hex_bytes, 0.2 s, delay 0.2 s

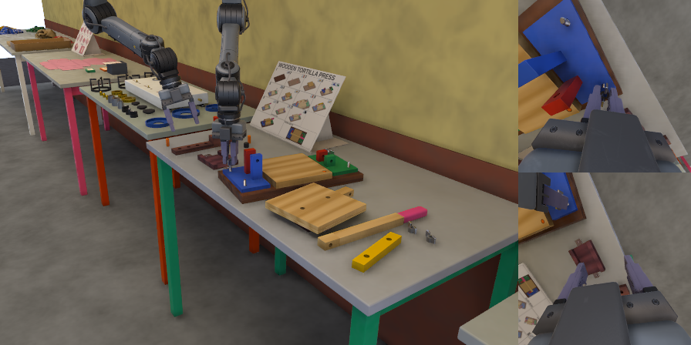R -243 431 1465, 27 96 -12, -93 22 -30, 70. L -90 513 1353, 0 100 0, -97 0 24, 17. Base. Camera 1407, 0 38 92, 100 0 0

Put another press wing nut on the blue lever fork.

8008008008008008004168007FE845800800800FFF800800800
